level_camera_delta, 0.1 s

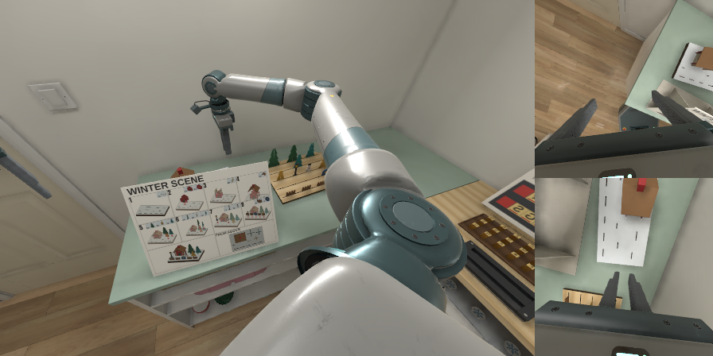R -170 452 637, -1 100 0, -42 0 91, 22. L -569 324 226, 0 100 -1, 61 1 79, 128. Base. Head -47 44. Camera 632, 0 70 72, 100 0 0

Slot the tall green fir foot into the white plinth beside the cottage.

R564501526500501499500 L500500500 B500500500 E501500
